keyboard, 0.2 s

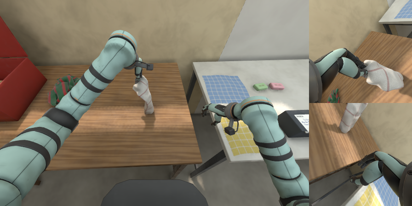R 237 477 280, 0 100 0, -48 0 88, 39, tips 13 13 105, 17 65 106, 3 66 105. L -66 355 415, 1 100 0, -10 0 -99, 0, tips 13 -28 105, 17 -39 104, 4 -39 105. Base. Head 0 46. Camera 1375, 0 79 61, 100 0 0

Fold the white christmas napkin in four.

L> a18 f10 s1
